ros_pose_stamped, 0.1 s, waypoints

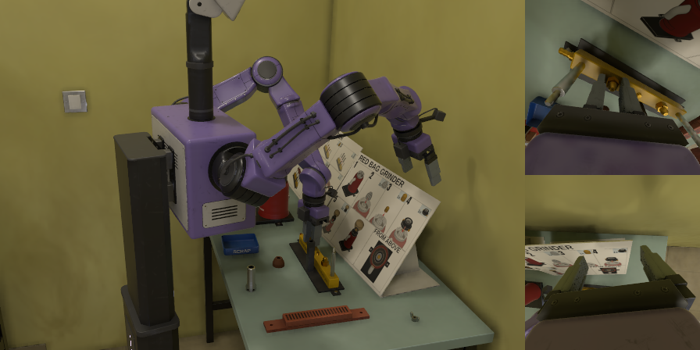R 567 -230 333, 44 1 -90, 3 -100 0, 94. L 395 12 54, 0 0 -100, 15 -99 0, 27. Base. Camera -346 -1210 814, 40 84 -36, 91 -42 1
right_pose: {position: {x: 0.5675, y: -0.2299, z: 0.3335}, orientation: {x: -0.974, y: -0.015, z: -0.226, w: 0.003}}
right_gripper: {position: 0.0940}
left_pose: {position: {x: 0.3946, y: 0.0121, z: 0.0544}, orientation: {x: -0.997, y: -0.074, z: 0.000, w: 0.002}}
left_gripper: {position: 0.0273}
base: {forward: 0.0000, left: 0.0000, turn_left: 0.000}

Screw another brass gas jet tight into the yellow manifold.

right_pose: {position: {x: 0.5673, y: -0.2304, z: 0.3330}, orientation: {x: -0.974, y: -0.016, z: -0.225, w: 0.006}}
left_pose: {position: {x: 0.3952, y: 0.0124, z: 0.0548}, orientation: {x: -0.900, y: -0.437, z: 0.000, w: 0.001}}
